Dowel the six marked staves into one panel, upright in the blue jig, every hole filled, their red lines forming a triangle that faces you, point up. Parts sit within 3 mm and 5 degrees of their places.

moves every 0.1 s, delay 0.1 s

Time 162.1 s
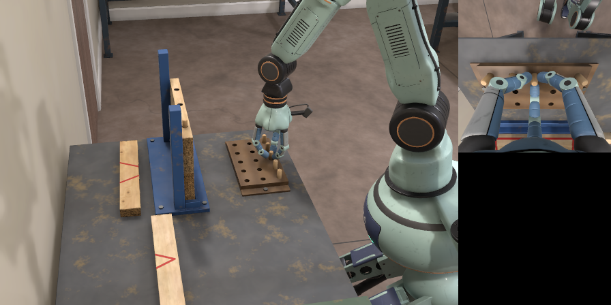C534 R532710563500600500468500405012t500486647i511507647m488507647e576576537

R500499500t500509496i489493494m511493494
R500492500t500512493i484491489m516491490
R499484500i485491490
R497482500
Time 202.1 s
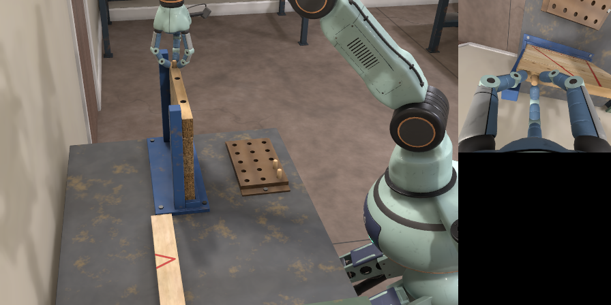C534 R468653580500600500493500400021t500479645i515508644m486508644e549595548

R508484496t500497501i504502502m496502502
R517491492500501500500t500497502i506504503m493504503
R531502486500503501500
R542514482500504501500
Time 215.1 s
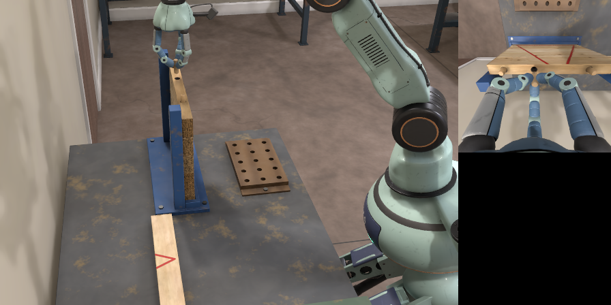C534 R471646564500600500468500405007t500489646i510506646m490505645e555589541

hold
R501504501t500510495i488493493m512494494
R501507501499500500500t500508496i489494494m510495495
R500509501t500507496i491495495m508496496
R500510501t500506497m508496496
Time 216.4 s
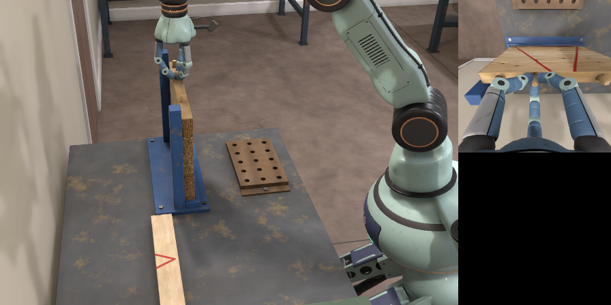C534 R471653564500600499468499405008t500489646i511506646m490506646e555589541

Rt500504498i495497497m504498498
Rt500501499i498499499m501499499
Rt500499500i501501500m499501500
Rt500497500i503502500m497502500
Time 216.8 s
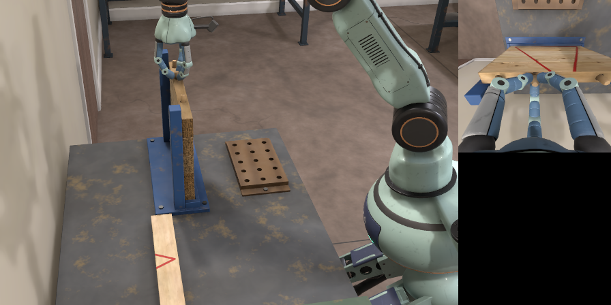C534 R471653564500600499468499405010t500488646i511507646m489506646e555589541

Rt500495500i504502500m496503500
Rt500482500i514508500m486508500
Rt500473500i523513500m477513500
Rt500466499i527515500m473515500
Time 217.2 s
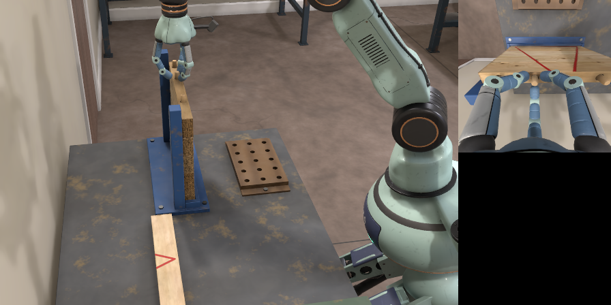C534 R471653564500600499468499405030t500476646i520512646m481511646e555589541

Rt500470498i519511500
Rt500487500
Rt500500501
Rt500505501
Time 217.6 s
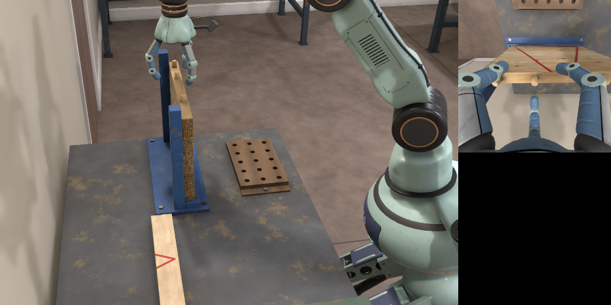C534 R471653564500600499468499405085t500447646i542524646m458524646e555589541

hold
Rt500502500
R500499500
R500498500
R500496500
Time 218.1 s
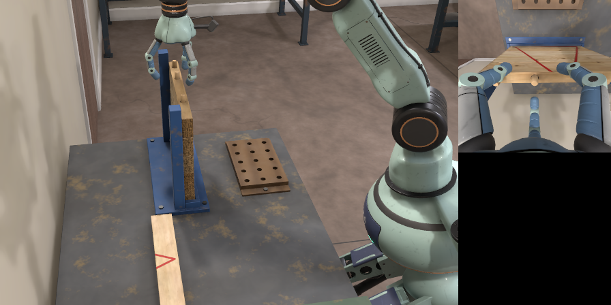C534 R471653564500600499468499405083t500450646i542525646m457524646e555589541

R500488500
R500480498500499500500
R500480489500495500500
R500486479500489501500
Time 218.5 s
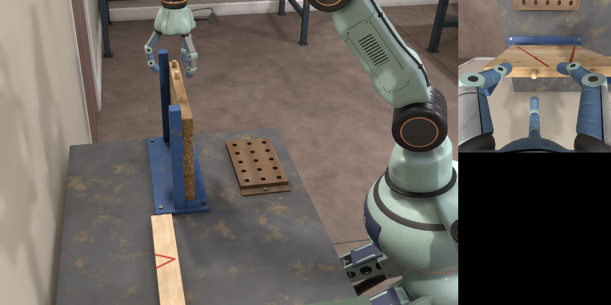C534 R471647564500600499469499405083t500450646i542525646m457524646e555589541

R500493465501483501500
R500499454501478500500
R500502449501475500500
R501504450501475500500
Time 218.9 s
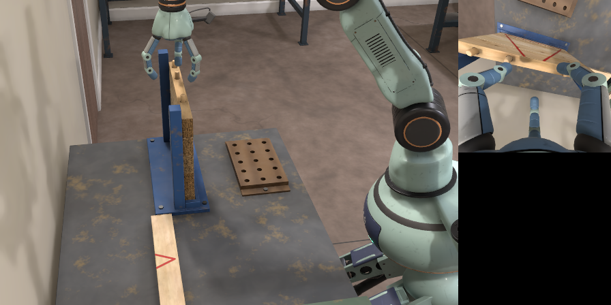C534 R471645547499600500497500400083t500450646i542525646m457524646e558586535

R502504449500474501500
R502504448500474500500
R503505449500473500500
R503508452500473500500
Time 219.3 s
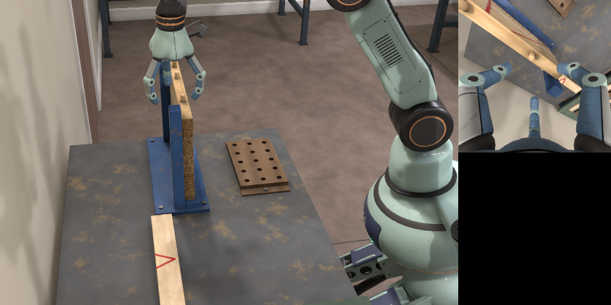C534 R472647525499600501536502407083t500450646i542525646m457524646e560584528

R503513455501473501500
R501518456501472501500
R498522458501472501500
R496526460500472501500
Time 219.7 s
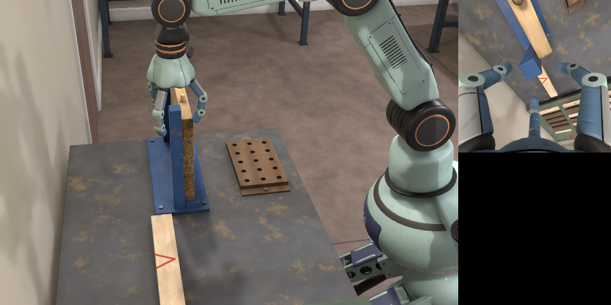C534 R473653505497600502571504430083t500450646i542525646m457524646e560585522

R496530462501472501500
R497532464501473502500
R498536465500474503500
R500538466500474503500
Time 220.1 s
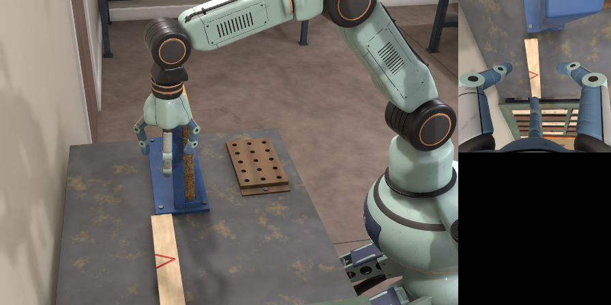C534 R471667488494600502593506465083t500450646i542525646m457524646e557588516

R503540468500476503500
R505542469500477504500
R507543472500478505500
R507542476499481504500
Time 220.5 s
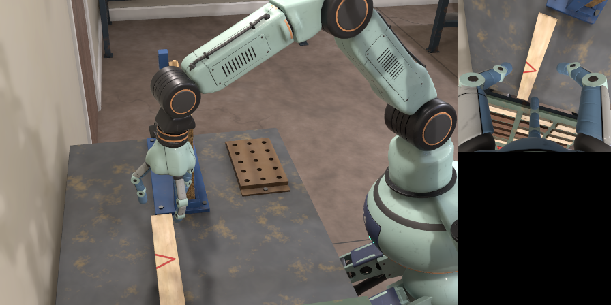C534 R473684474489599500599511501083t500451646i542525646m457524646e554591510

R505540482499486503500
R503534489499492502500
R502526495
R501518499500499501500
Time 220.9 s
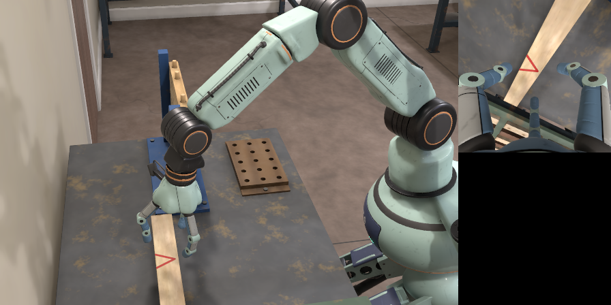C534 R475701467486599497597515519083t500451646i542525646m457524646e551595506

R500509501
hold
hold
hold
R499507498
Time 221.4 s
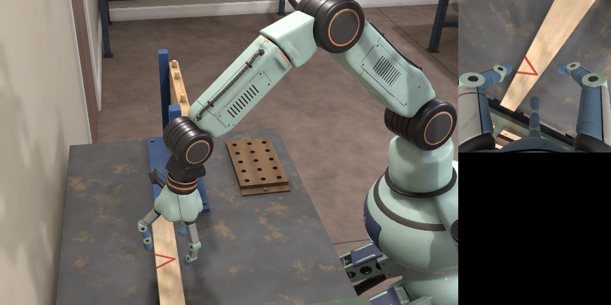C534 R475704467485599497597515519083t500451646i542525646m457524646e550597505

R498514497
R498518498
R499518499
R500516500
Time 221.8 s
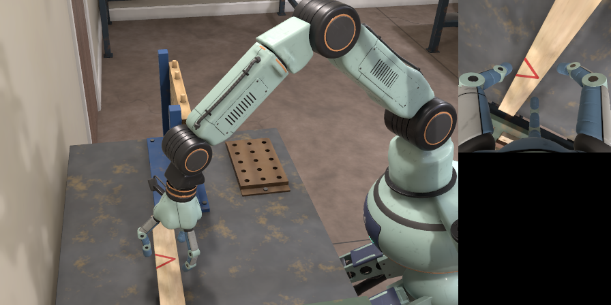C534 R474709466485599497597515519083t500451646i542525646m457524646e548599504

R501512500
R501506500
R500502500
hold
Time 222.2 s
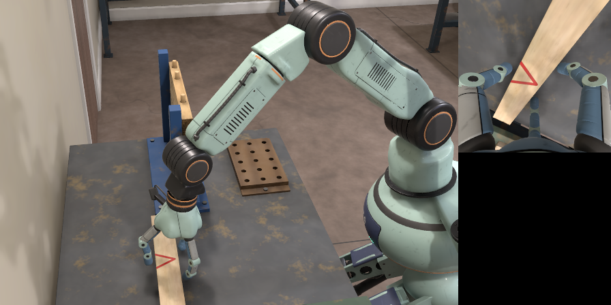C534 R474714466485599497597515519083t500451646i542525646m457524646e546601503

hold
Rt500506500i495497500m505497500
Rt500512500i490494500m511494500
Rt500512500i490494500
Rt500511500i490494500m510494500
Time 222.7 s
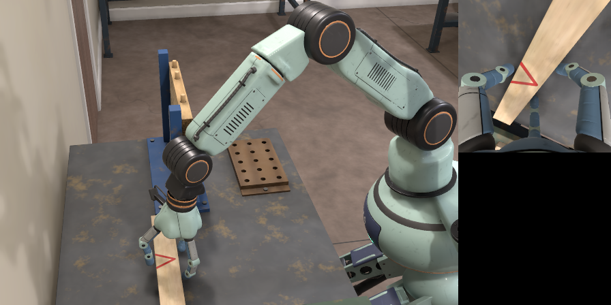C534 R474715466485599497597515519073t500456646i538522647m461522646e546602503

Rt500502499i498498499m502498499
Rt500506498i494495498m506496498
Rt500510497i490493496m510493496
Ri490493497m510493497
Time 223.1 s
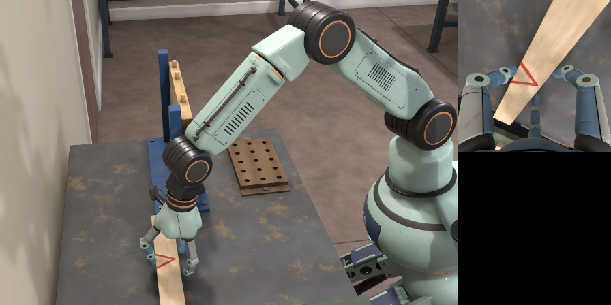C534 R474715466485599497597515519063t500459647i532520646m467520646e546602503

Rt500514497i489491497m511492497
hold
R500498500
R501492500
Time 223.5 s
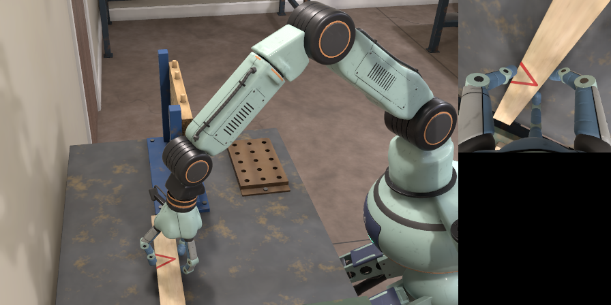C534 R474715466485599497597515519054t500460646i526519645m475519644e546602503

R502484500498502499500
R507481503495508498500
R513481506493514496500
R519483510490520494500
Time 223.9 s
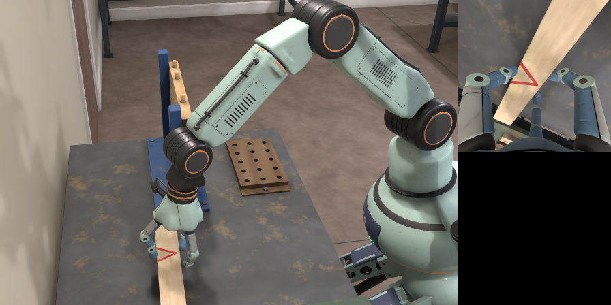C534 R476709467486599495598514514053t500460646i525519645m476519644e548598505

R523486514487525492500
R524488518487526491500
R522490521489525490500
R521492523490524489500
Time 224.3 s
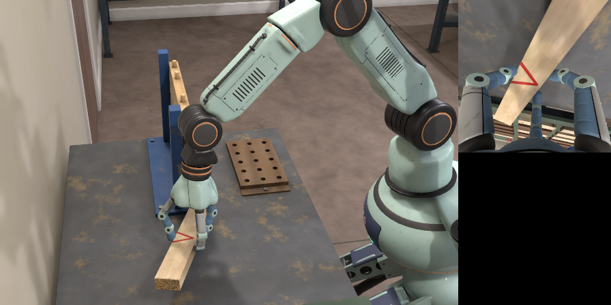C534 R485703472493598481597503478052t500460646i525519645m476519644e555590512

R520493524490523489500
R520494525489523489500
R521496526489523488500
R519499525490522487500m504492498
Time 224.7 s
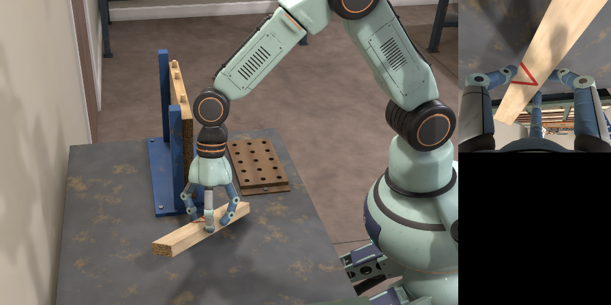C534 R494700482499594467582482446052t500460646i525519645m476519644e560585520

R517502525489521485500
R515505526488520483500
R512507526488520482500
R510509524489519482500
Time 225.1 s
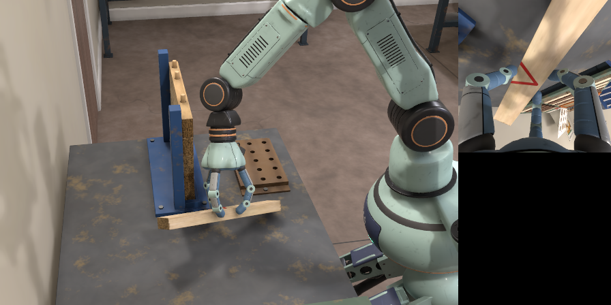C534 R502700493505587451554456428052t500460646i524519645m476519644e561584527

R509510522489517482500
R508512518491513485500
R506515512494509489500
R504516506497504494500
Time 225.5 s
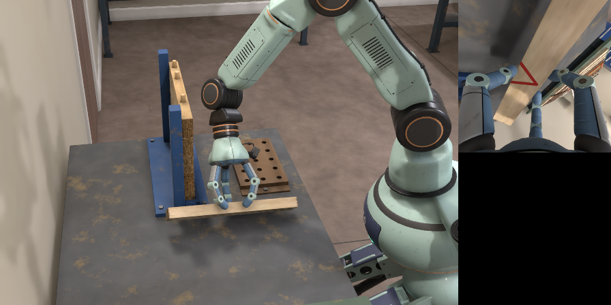C534 R506705502512576436521435427052t500460646i524519645m476519644e554589534

R501514502
R500508501
hold
R500501500
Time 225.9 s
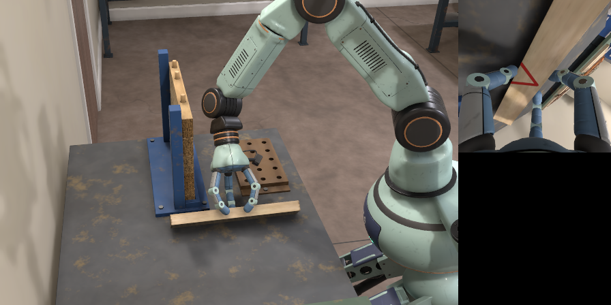C534 R507710504513573433515432429052t500461646i524520645m476520644e549593536

hold
Ri495493498m505493498
Rt500509498i499495499m501496499
R500501501t500502500i506500501m494500502
R500500501501500501500t500498500i511502502m489502502
R500500501502500501500t500497500i511502502m489502502
R500500501502500500500t500497500i510501501m490501501
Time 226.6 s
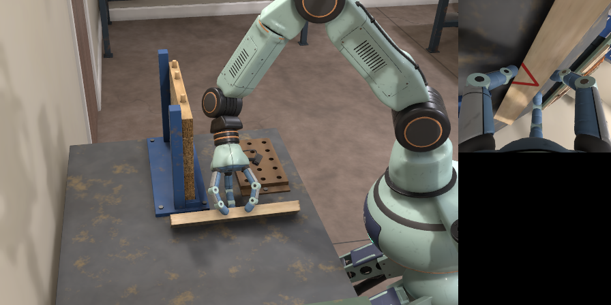C534 R507710504513574434515432428062t500460646i530523646m470522646e550593536

R500500501503500500500i508499500m492499500
R499499502504500501500i506498500m494498500
R499498502505500501500t500501500i504497500m496497500
R499497504507500502500t500501500
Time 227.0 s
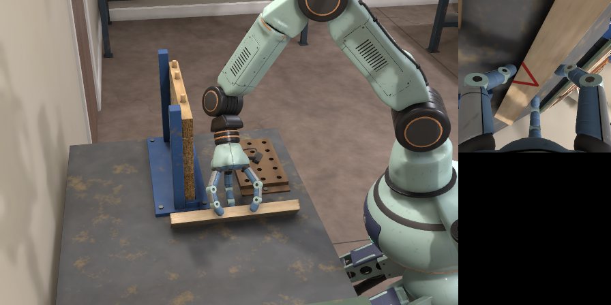C534 R507710505512576436516435425072t500457646i538523647m462523646e551592535

R499496505510500502500m499497500
R500496506511500502500i500497500m500497500
R499496507512500503500i499497500m501497500
R499496508514500503500m502497500
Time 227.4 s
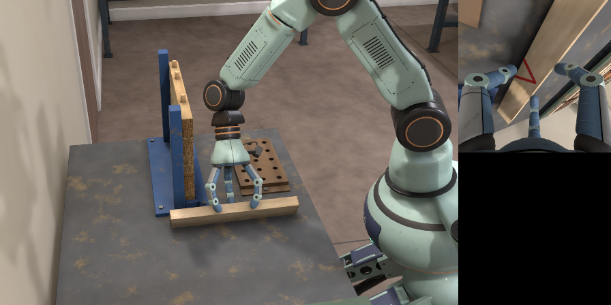C534 R507708507510584447517446418073t500458646i540522647m460522647e556588533

R499496508515500502500i498496500m503497500
R499496508515500503500i498496500m504497500
R498496507514500503500i498497500
R499494501512500503500i497498500m503500500
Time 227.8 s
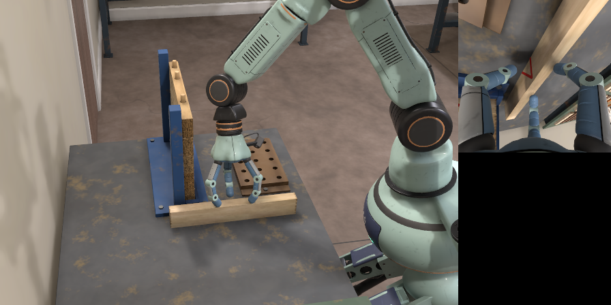C534 R506706511506594465519465408070t500458646i539520646m461520647e562583530

R501492493512500502500i498500500m501501500
R504493485518500502500i499502500m500502500
R504496480522500504500m500501500
R502505485516500503500
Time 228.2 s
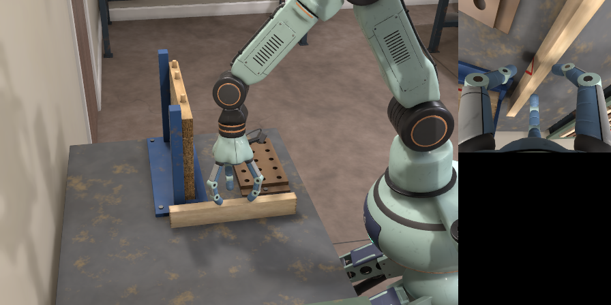C534 R506703509503599486520486403067t500458646i536519647m464520647e567580526

R499514495
R499516502
R500512502
R500507501
